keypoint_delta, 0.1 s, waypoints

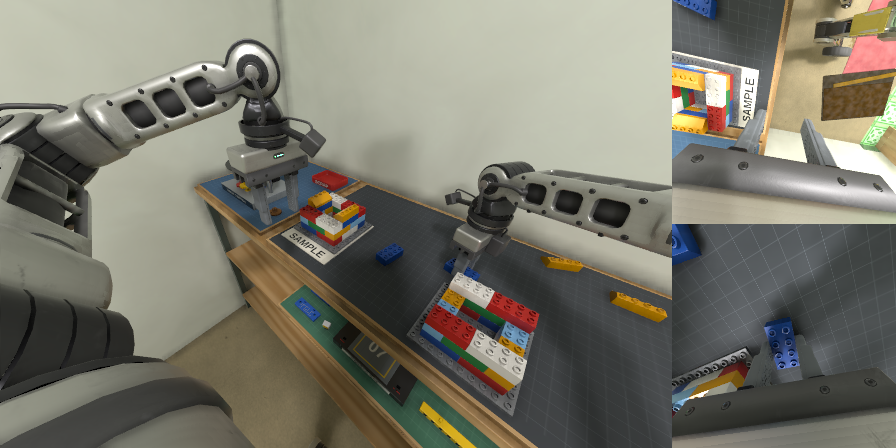R 281 372 341, 0 100 0, 83 0 56, 31. L -102 221 342, 0 100 0, -69 0 -72, 48. Base. Camera 405, 0 59 81, 100 0 0

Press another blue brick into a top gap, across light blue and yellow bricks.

R500501500525500517475500483 L500500500500500500499500500 B500500500
